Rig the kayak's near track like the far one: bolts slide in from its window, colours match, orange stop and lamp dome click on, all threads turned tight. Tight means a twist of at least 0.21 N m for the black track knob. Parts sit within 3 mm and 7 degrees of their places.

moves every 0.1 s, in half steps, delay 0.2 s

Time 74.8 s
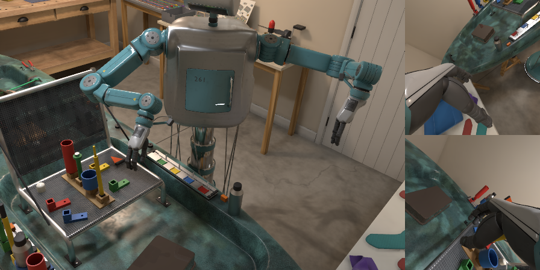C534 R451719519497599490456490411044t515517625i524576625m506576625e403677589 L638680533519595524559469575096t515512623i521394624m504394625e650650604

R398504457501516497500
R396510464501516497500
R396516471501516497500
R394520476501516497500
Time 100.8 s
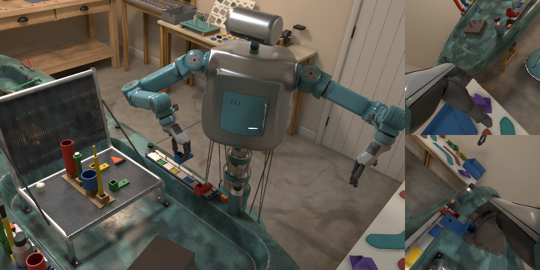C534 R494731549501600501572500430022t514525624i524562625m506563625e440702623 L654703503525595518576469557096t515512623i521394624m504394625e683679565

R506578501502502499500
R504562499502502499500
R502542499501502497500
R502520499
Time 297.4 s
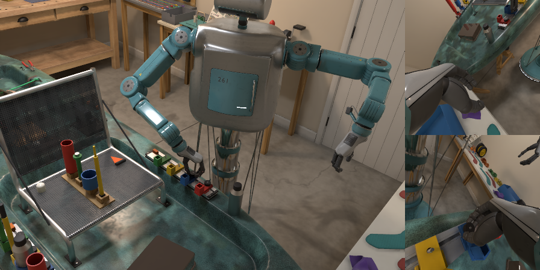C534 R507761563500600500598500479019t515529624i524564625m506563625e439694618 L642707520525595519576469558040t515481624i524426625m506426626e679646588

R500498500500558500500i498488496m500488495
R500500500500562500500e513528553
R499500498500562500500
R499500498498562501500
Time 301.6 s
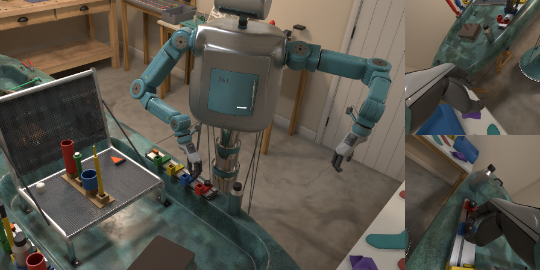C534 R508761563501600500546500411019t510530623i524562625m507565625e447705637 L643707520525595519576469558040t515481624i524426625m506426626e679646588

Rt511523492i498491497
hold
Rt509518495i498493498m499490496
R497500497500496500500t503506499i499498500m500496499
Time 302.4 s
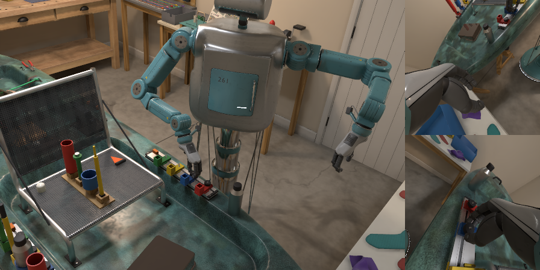C534 R508761563500600500550500413022t510528624i524564625m506565625e447705637 L642707520525595519576469558040t515481624i524426625m506426626e679646588

R498500501502420499500t499498500i500503500m500504500
R497500499502420499500m500502500e483462431
R500500500500426500500t500499500m500501500
R502498499499452498500t503499500
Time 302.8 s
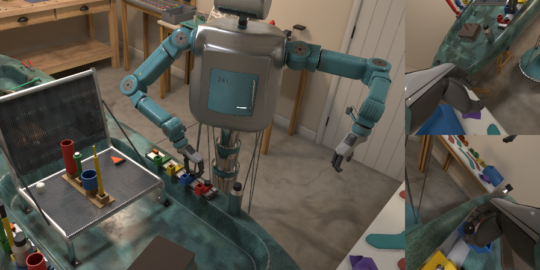C534 R507761563499600500588500452027t510526624i525567625m506569625e438696624 L642707520525595519576469558040t515481624i524426625m506426626e679646588

Rt504499500i499501500
hold
Rt502502500i500497500m500497500
Rt501504500i500496500m500495500
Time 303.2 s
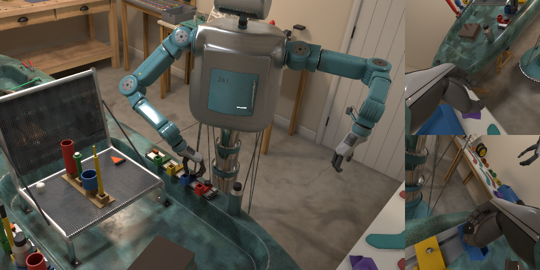C534 R507761563500600499598500479029t513525624i524568625m506569625e438693617 L642707520525595519576469558040t515481624i524426625m506426626e679645588

Ri500496500m500495500
Rt501499501i500495500m500495500
Rt501503500i500498500m500498499
Rt502514496i499495498m500494497
R498502501t502524492i498491496m500490495
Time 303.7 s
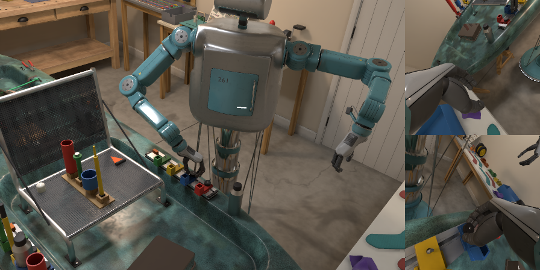C534 R508761563500600500598500479023t515526624i524564626m506564626e438693617 L642707520525595519576469558040t515481624i524426625m506426626e679645588

Rt502525491i498489496m500489495
R501500502501504502500i498487496m499488495
R501500502501524502500
R500500500500548500500
R500500500499558498500
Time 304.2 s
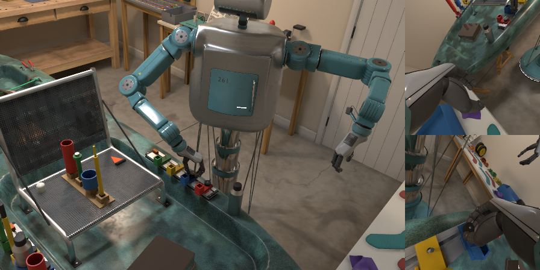C534 R507761563500600500597500477020t515529624i524564625m506564625e438693617 L642707520525595519576469558040t515481624i524426625m506426626e679645588

R499500498500560500500
R499500498500562500500t508523492i498490497m500487495
R498500496500562500500
R497498497498562501500
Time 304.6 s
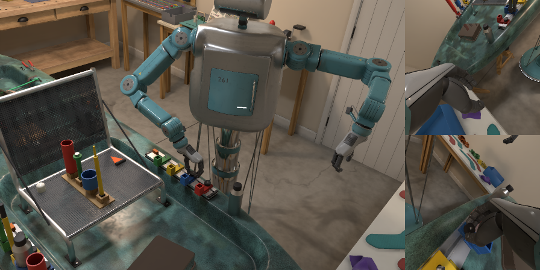C534 R508761563500600501578500438018t508530623i524562625m506564625e440698628 L642707520525595519576469558040t515481624i524426625m506426626e679645588

R497498497498560501500t513523492
R496500495498540501500
hold
Rt515523492m499485494
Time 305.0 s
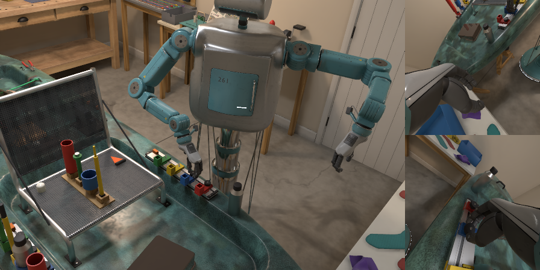C534 R508761563500600500549500413018t508530623i525561625m507565625e446704636 L643707520525595519576469558040t515481624i524426625m506426626e679645588

hold
R495500498501500502500t512518495i498493498m499489496
R497500497501498502500t503506499i499497499m499496499
R497500497501490502500t499500500i500500499m500501500
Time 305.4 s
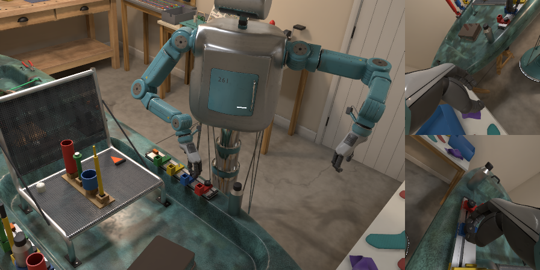C534 R508761563500600500544499410018t509530623i525562625m507565625e447705638 L643707520525595519576469558040t515481624i524426625m506426626e679645588

R497500497500462500500t499499500i500501500
R497502499500436500500t500499500i500502500m500502500
R497500499500424500500t500498500i500502500m500503500
R500500500500420500500t500497500i500503500m500504500
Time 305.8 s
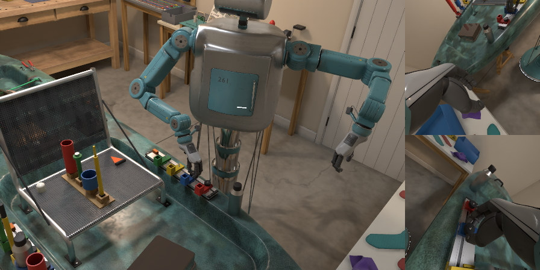C534 R508761563500600500555500416021t508528624i525563625m507566626e444703635 L643707520525595519576469558040t515481624i524426625m506426626e679645588

R500500500502420499500i499503500
R498500501502426499500t501498500
R500498500500452500500t504499500i499502500
Rt505499501m500499500
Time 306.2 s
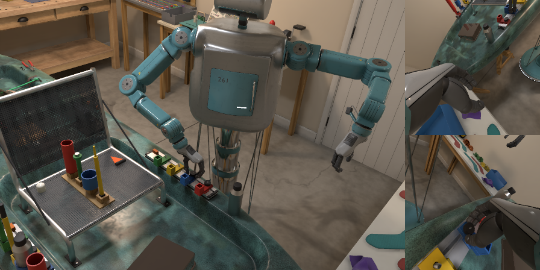C534 R507761563500600500591500459028t508525623i525567625m507570626e437693620 L642707520525595519576469558040t515481624i524426625m506426626e679645588

Rt505500501
Rt504502501i500499501m499496500
Rt502505500i500496500m499494499
Rt501506500i500495500m500494499
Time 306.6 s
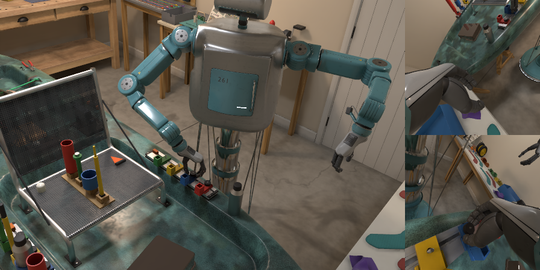C534 R507761563500600500598500479030t513524624i524568625m507570626e437691615 L642707520525595519576469558040t515481624i524426625m506426626e679645588

Rt501505500i500494500m500494500
Rt501500500m501500500
Rt501514496i498495498m500494497
Rt503528489i497489495m499487493
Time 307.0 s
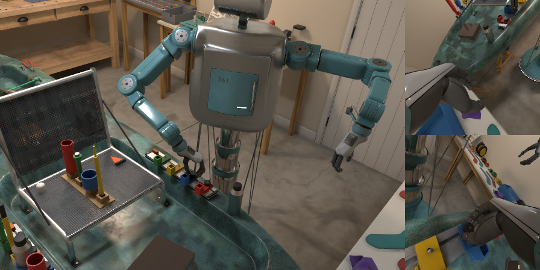C534 R507761563500600500598500479022t515527625i525564626m506564626e437691615 L642707520525595519576469558040t515481624i524426625m506426626e679645588

Rt504533486i497486494m499485493
R500500500500504500500t503526490i498488496m499488495
R500500500500522500500
R500500500500544500500t503527490i498487496m499487495
R499500498499552498500t504531487i498485495m499485493
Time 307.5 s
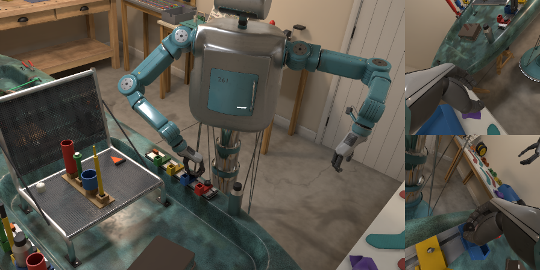C534 R507761563500600500597500478019t515530624i524564625m506564625e437691615 L642707520525595519576469558040t515481624i524426625m506426626e679645588

R499500498499550498500t507534485i498484494m499483492
R498500496500548500500t510535484i497484494m499481491
R498498495501548502500t512535484
R498498496500544500500t514534484
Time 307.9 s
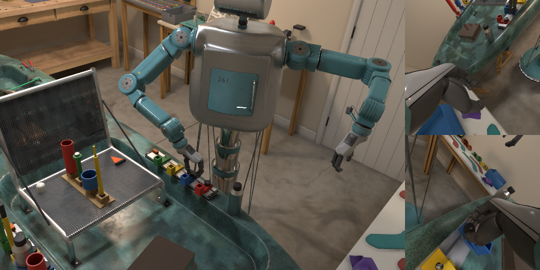C534 R508761563500600500585500447017t509531623i525562625m506565625e437694623 L642707521525595519576469558040t515481624i524426625m506426626e679645588

R498498495498538501500
R499500498498524501500
Rt517534484i496483493m501484492
hold
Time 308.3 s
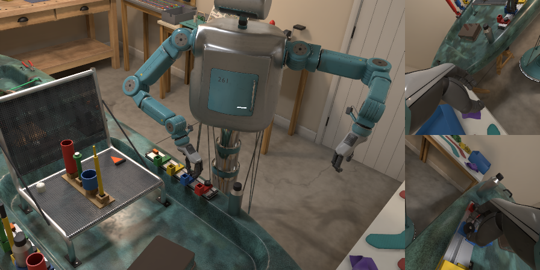C534 R507761563500600500563500422015t506532623i525563625m504562624e441700631 L642707520525595519576469558040t515481624i524426625m506426626e679645588

R502498499
Rt517533484i496481492
hold
Rt514526490i496485495m501489495
R503498501500498500500t505509498i498495499m500497499
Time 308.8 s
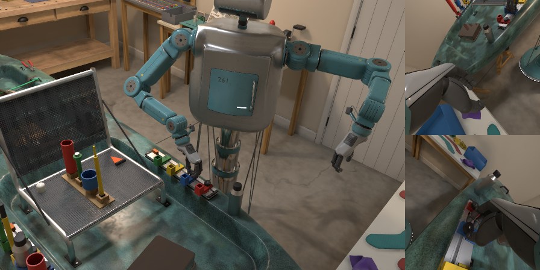C534 R507761563500600500562500421015t508532623i526563625m505561624e441700631 L642707520525595519576469558040t515481624i524426625m506426626e679645588

R503498501500488500500t499500500i499501500m500501500
R503500503503458501500t500499500i499501500m499501500
R503500501503428501500t500499500i500502500m500501500e474460437
R500500500500416500500t501499500i500502500m500502500
R500500500499418498500t501495500i500505500m500505500
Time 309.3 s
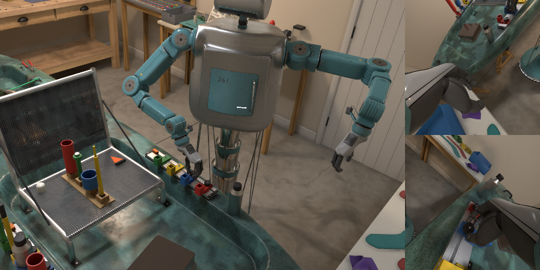C534 R507761563499600500577501437020t507529623i525565625m504563625e437695623 L642707520525595519576469558040t515481624i524426625m506426626e679646588

R501498502499448498500t505494500i499504500m501507500
R500498500500480500500t506496500m502505500
Rt505499501i499500500m502501501
R500500500t503503501i499497500m501498501
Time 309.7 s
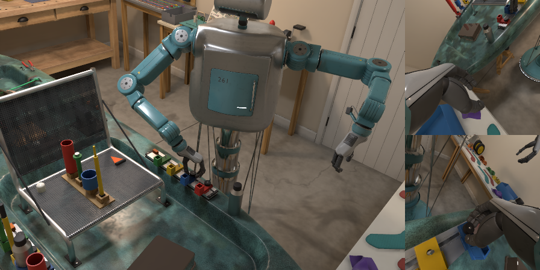C534 R507761563500600499598500478030t511524623i525570625m505570625e437690614 L642707520525595519576469558040t515481624i524426625m506426626e679646588

R501500502t502504500i499495500m500496500
Rt501505500i500495500m500495500
Rt501504500i500495500m500495500
Rt500499500i500495500m500495500
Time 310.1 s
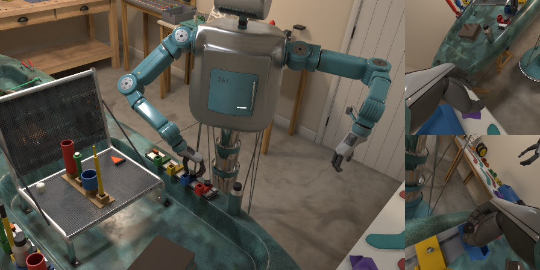C534 R507761563500600500598500479027t514526624i524567625m506568625e437690614 L642707520525595519576469558040t515481624i524426625m506426626e679646588

Rt501506499i499497499m500497499
Rt502521494i498491497m500491496
Rt504534486i498485494m499485492
R498500501500502500500t504536483i498483493m499483491
R500500500500516500500t504536484i497481493m499482492
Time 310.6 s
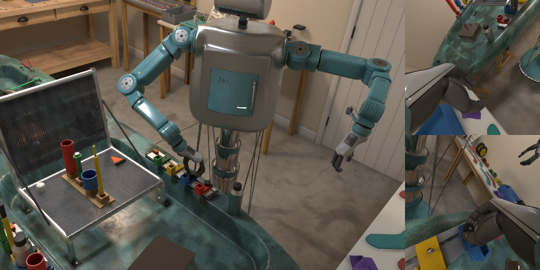C534 R507761563500600500598500479020t515529624i523563625m506564625e437690614 L642707520525595519576469558040t515481624i524426625m506426626e679646588

R502500499500528500500
R502500499500526500500t505535484
R499500498500518500500
R498500496500514500500
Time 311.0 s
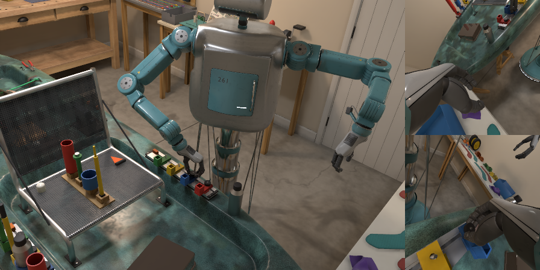C534 R507761563500600500594500466018t512530624i524562625m505564625e436691617 L642707520525595519576469558040t515481624i524426625m506426626e679646588

R498500496500514500500t509536483m500481491
R498500496500514500500
R498500496500514500500
R498500496498514501500t511536483
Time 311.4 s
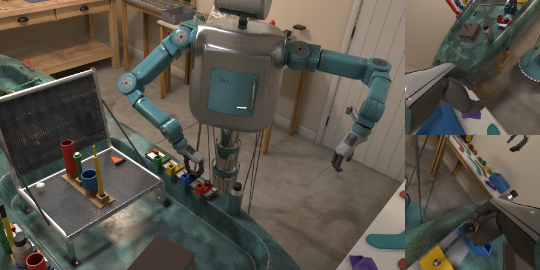C534 R508761563500600500590500456017t510530624i524561625m505564625e436692620 L642707520525595519576469558040t515481624i524426625m506426626e679646588

R498500496498514501500
R498500496500512500500
R498500495500514500500t514536483
R498500495500514500500
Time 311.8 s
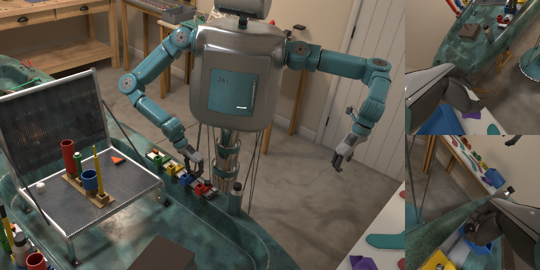C534 R508761564500600500585500448017t509531623i524561625m505565625e437693622 L642707520525595519576469558040t515481624i524426625m506426626e679646588

R498498495498514501500
R498500496498514501500
R498500496500516500500
R498500495500516500500t516536483
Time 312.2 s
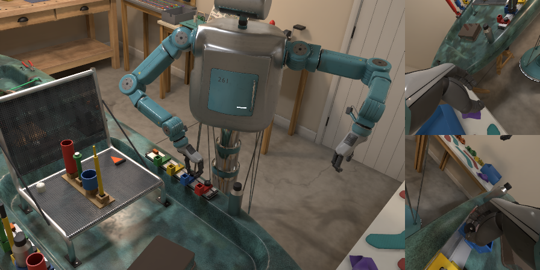C534 R508761563500600500581500441017t508530623i524561625m505565625e437695624 L642707520525595519576469558040t515481624i524426625m506426626e679646588

R498500495500514500500
R498498496500514500500t518536483i496483493
R498498496499516503500
R498500496499516503500
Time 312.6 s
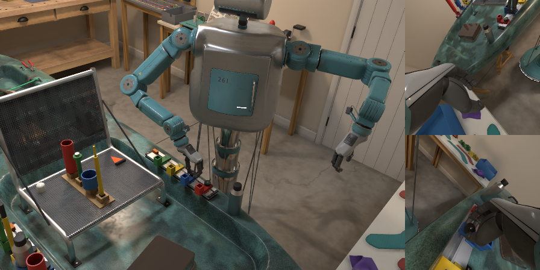C534 R508761563501600500575500434017t508531623i525561625m504564625e438696627 L642707520525595519576469558040t515481624i524426625m506426626e679646588

R498500496500516500500
R498498496500514500500t519536482i496482492
R498498496500514500500
R498500496500516500500
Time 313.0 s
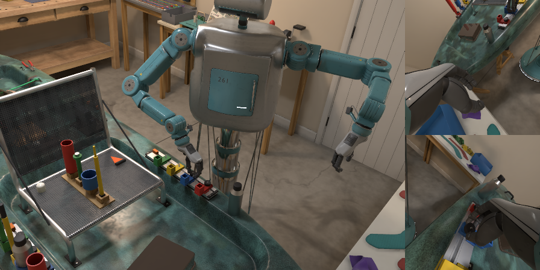C534 R508761563500600500568500427016t508531623i525561625m504564625e439698629 L642707520525595519576469558040t515481624i524426625m506426626e679646588

R500498496500514500500t520536483i494481492
R501498497498510501500
hold
hold
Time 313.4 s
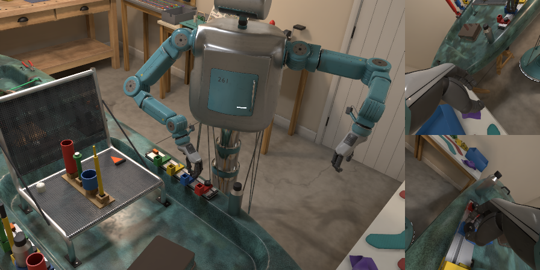C534 R507761563500600500562500422016t510531623i526562625m504564625e441700631 L642707520525595519576469558040t515481624i524426625m506426626e679646588

R498500496500498500500t515528489i496484494m501486494
R500500496500490500500t506510497i498495498m501495498
R501500497501460502500t500499500i500501500m500501500
R501500497501428502500t500499500i499502500
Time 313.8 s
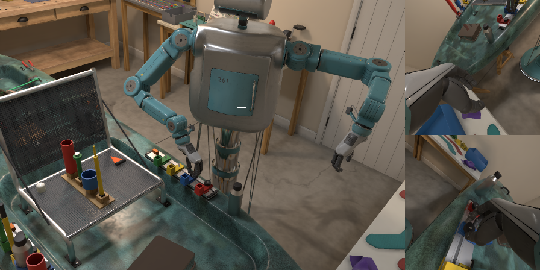C534 R507761563500600500564500423017t510531624i526561625m504564625e440699631 L642707520525595519576469558040t515481624i524426625m506426626e679646588

R499500498502414499500t500499500i500502500m499502500
R497500499502418499500t505508499i497497500m502498499
R500498500500448500500t506522494i496489497m502491496
R501498502500480500500t506534487i496482494m501484494
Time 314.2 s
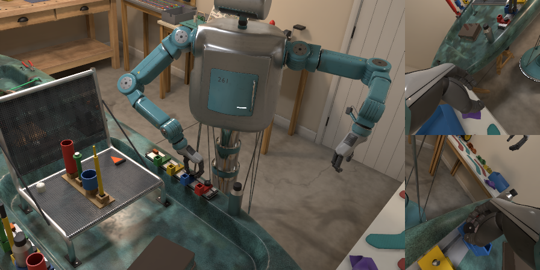C534 R507761563499600500595500470022t512528624i525565625m504565625e436690615 L642707520525595519576469558040t515481624i524426625m506426626e679646588

R502500504t505534485i497480492m500485493
R502500505502502499500t505534485i497479492
R502500505502522499500t505536484i496479492m500485493
R502500505502540499500
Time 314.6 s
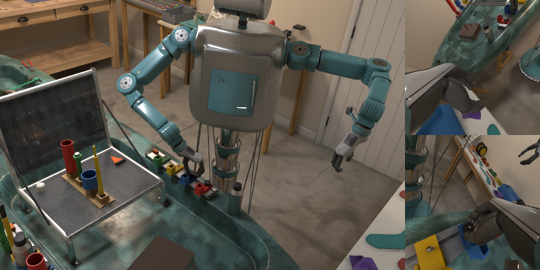C534 R507761562500600499598500478018t513531624i525564626m506563624e436689613 L642707520525595519576469558040t515481624i524426625m506426626e679646588

R502498504499532498500
hold
hold
R503498501500504500500t510533485i496482493m499485493
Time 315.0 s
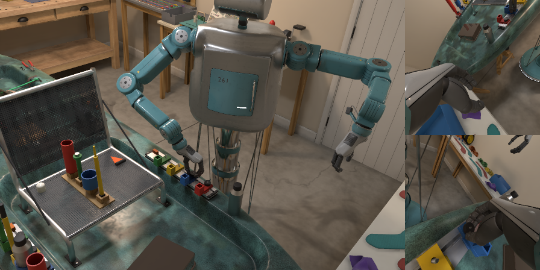C534 R507761563500600500591500459017t509531624i525563625m506563625e436690617 L642707520525595519576469558040t515481624i524426625m506426626e679646588

R501500502501520502500t509526490i497486495m499489495
R501500502500534500500t509527490m500488495
R500498500500526500500t511530488i497484494m500486494
R500498500500512500500t513533485i496483493m500484492
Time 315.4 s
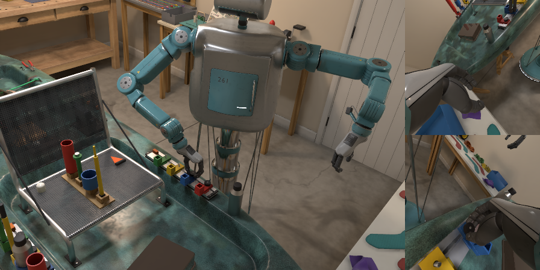C534 R507761563500600500585500448017t507532623i525563625m506564625e436692621 L642707520525595519576469558040t515481624i524426625m506426626e679646588

Rt514535484i496482493m499482492
R500498500500504500500t515535484
R500498500500520500500
R501498497500534500500
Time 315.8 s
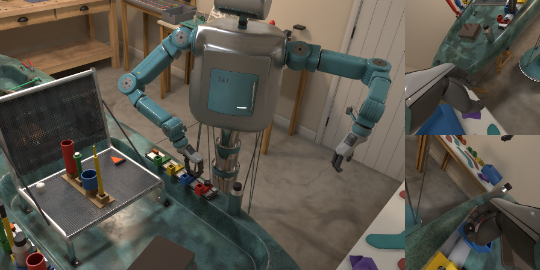C534 R507761563500600500582500443016t506532623i525562625m506564625e436693622 L642707520525595519576469558040t515481624i524426625m506426626e679646588

R499498498500528500500
R499498498t519534484
hold
R499498498498504501500
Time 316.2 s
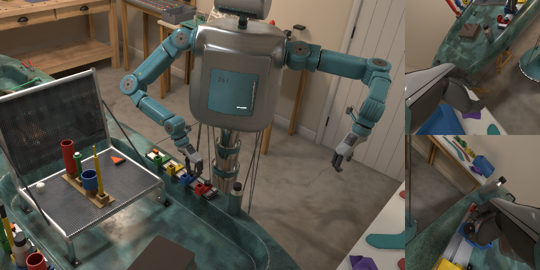C534 R508761563500600500572500431014t503533622i525561625m506564625e438696626 L642707520525595519576469558040t515481624i524426625m506426626e679646588

R499498498498520501500t521534484m499482491
R499498498501536502500
R500498500501528502500
Rt522534484m500484493
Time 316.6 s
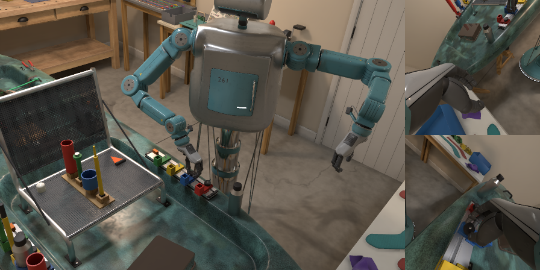C534 R507761563500600500563500422014t504533622i526561625m505563624e440699629 L642707520525595519576469558040t515481624i524426625m506426626e679646588

R499498498500504500500
Rt523535484
hold
Rt522535483i495481492m501486493
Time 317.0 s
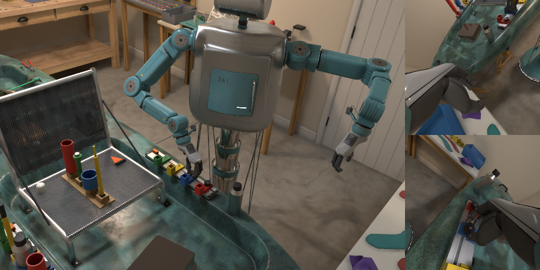C534 R507761563500600500559500419014t504533622i526562625m504563624e441700631 L642707520525595519576469558040t515481624i524426625m506426626e679646588

Ri494478491m501491496
hold
Rt513527489i496482494m500495498
Rt504509497i501493498m500499499
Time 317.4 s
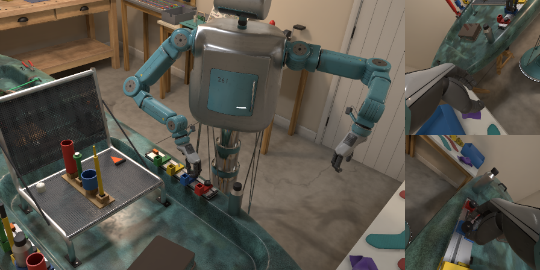C534 R506761562500600499558500419013t510533623i525565626m505557623e440699631 L642707520525595519576469558040t515481624i524426625m506426626e679646588

Rt499499500i503500500m500503501
Rt499498500i502500500m500504501
Rt500498500i501501500m500504501
Rt501499500i500502500m500504501
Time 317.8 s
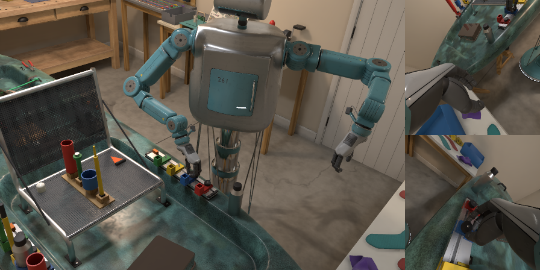C534 R506761562500600499558500418015t509531623i526566626m505556622e440699631 L642707520525595519576469558040t515481624i524426625m506426626e679646588

Rt502494500i500505500m500508501
Rt505488500i499509499m501517501
Rt507487500i498506499m501518501
R501502502t504493501m501508502
